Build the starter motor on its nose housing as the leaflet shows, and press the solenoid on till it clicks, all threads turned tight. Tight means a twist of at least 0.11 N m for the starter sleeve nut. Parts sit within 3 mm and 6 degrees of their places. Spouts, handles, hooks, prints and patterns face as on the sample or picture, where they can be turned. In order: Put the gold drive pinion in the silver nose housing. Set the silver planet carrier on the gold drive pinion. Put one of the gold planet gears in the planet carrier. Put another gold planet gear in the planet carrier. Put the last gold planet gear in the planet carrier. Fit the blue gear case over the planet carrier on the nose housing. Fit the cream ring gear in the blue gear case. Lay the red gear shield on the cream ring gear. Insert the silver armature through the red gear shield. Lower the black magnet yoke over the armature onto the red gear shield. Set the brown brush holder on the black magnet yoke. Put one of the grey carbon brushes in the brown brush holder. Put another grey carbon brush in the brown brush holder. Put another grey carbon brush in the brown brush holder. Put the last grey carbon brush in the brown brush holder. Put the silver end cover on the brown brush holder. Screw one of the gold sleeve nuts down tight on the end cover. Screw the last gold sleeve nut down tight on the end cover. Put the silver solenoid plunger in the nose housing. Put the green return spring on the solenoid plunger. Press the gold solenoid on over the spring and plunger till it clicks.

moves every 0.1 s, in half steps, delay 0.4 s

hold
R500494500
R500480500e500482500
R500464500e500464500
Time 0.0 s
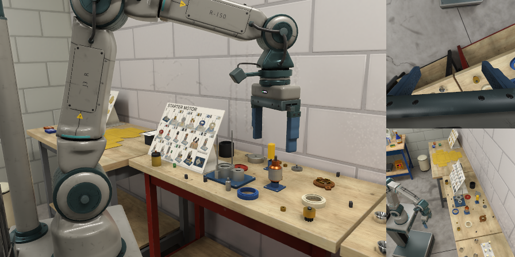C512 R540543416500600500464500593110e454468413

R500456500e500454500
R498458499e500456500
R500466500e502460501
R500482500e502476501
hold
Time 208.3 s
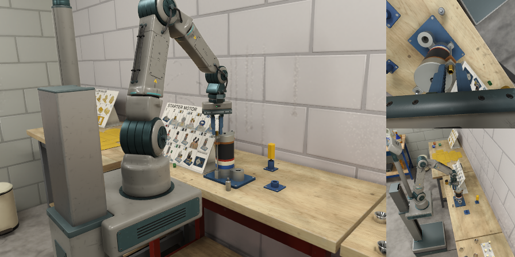C512 R522571551500600500405500468017e475460498

R500500500500390500500
R500500500500398500500
R500500500500436500500
R500500500500476500500
hold
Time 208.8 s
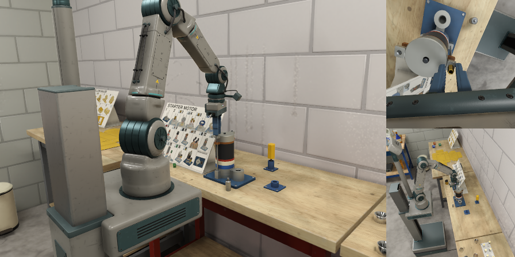C512 R522571551500600500486500401017e477460496

R500500500501500502500
hold
hold
R500500500500500500483
hold
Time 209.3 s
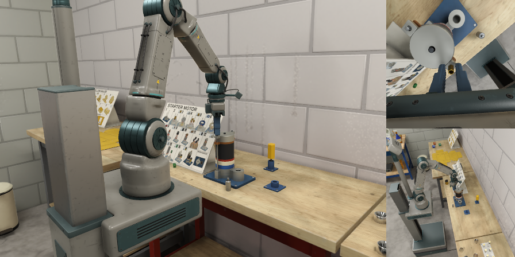C512 R522571551499600500505500400017e478460496

hold
hold
R500500500500508500500e491500505
R500500500500544500500
R500500500499584498500
R500500500499606498500
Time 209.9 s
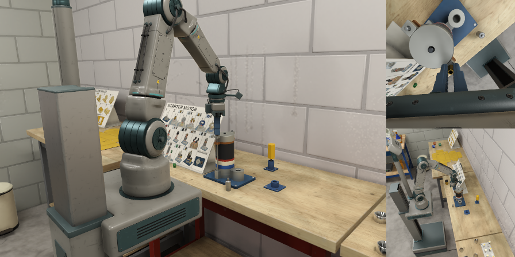C512 R522571551499600500505500400009e478460496

R500500500499610498500
R500500500500610500500
R500500500500610500500
R500500500498610501500
R500500500498610501500
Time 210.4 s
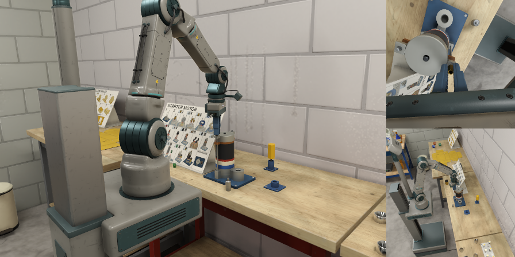C512 R522571551500600500438500421009e476460497

R500500500500610500500
R500500500500610500500
R500500500498610501500e486502514
R500500500498610501500
R500500500498610501500
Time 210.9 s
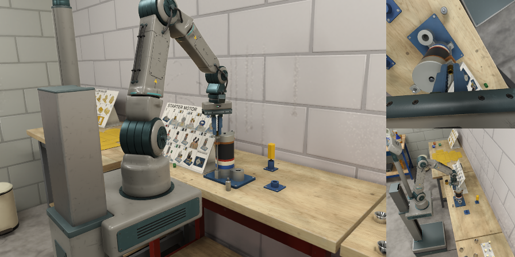C512 R522571551500600501400500500009e474460499

R500500500500610500500
R500500500500610500500
R498500501500610500500
R498500501500610500500
R498500501500610500500e479506519
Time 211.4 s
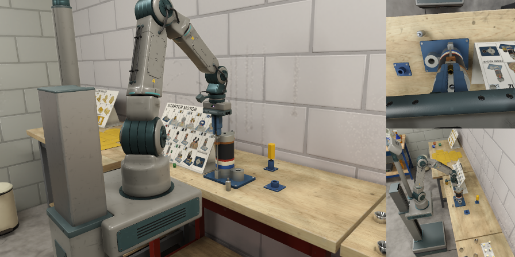C512 R522571551500600500447499584009e470461502

R500500500500610500500
R500500500500608500500
R500500500500608500500
R500500500500610500500
R500500500500610500500e471514528
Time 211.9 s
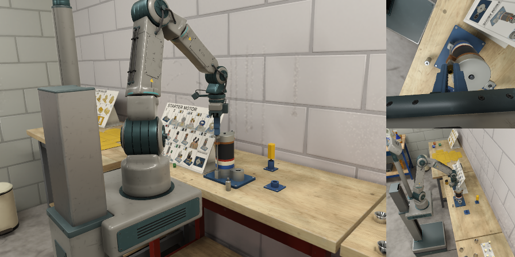C512 R522571551500600500552500585009e466462506

R500500500500610500500
R500500500500610500500
R500500500500602500500
R500500500500564500500
R500500500500524500500
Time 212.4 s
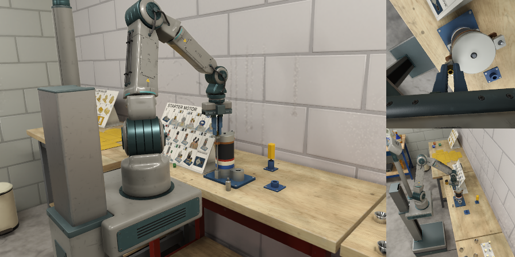C512 R522571551500600500600500502009e459465512

hold
hold
R500500500500500500510
R500500500500500500508
hold
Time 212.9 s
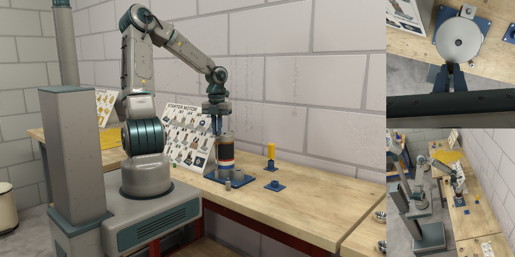C512 R522571551500600501589501455009e455467516

R500500500
R500500500500492500500
R500500500500456500500
R500500500500416500500
R502500499500394500500
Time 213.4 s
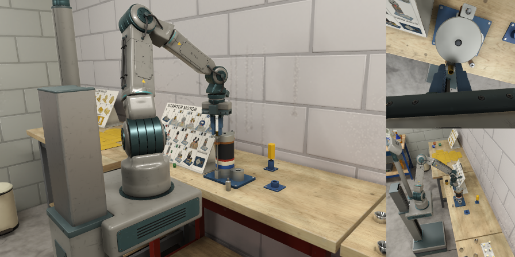C512 R522571551500600500589500455017e455467516

R502500499500390500500
R500498500500390500500
R498498501500390500500
R500500500500390500500
R500500500500390500500
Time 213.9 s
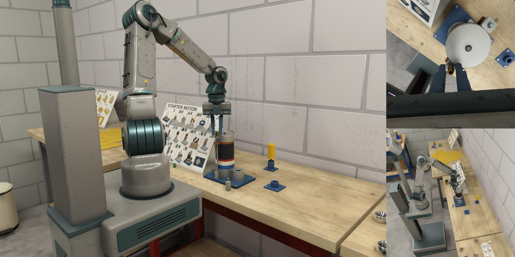C512 R522571551500600500597500524017e462464510

R500500500500392500500e514496489
R500500500500392500500
R500500500498390501500
R500500500498390501500
R500500500501390502500
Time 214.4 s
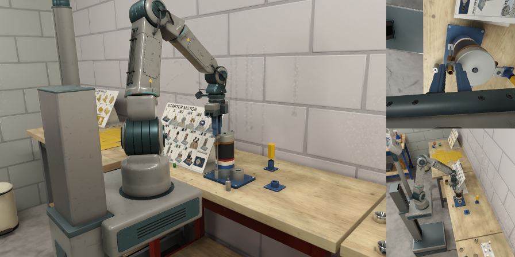C512 R522571551500600500531500595017e467461504

R499500498501390502500
R500500497500390500500
R500500500500390500500
R500500500500390500500
R500500500500390500500
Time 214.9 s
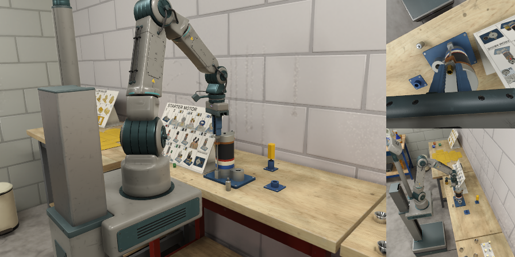C512 R522571551499600500444499583017e472461501

R500500500502390499500e505500496
R500500500503390500500
R500500500500390500500
R502500499500392500500
R500500500500390500500
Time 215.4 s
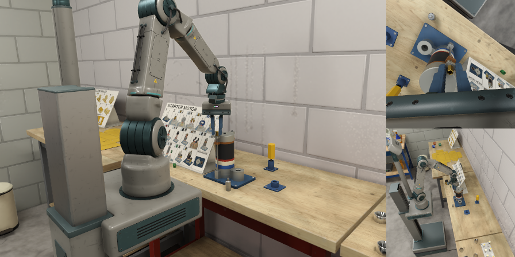C512 R522571551500600500401500487017e474460499

R500500500500390500500
R500500500500390500500
R500500500500398500500
R500498500500436500500
R500498500500476500500
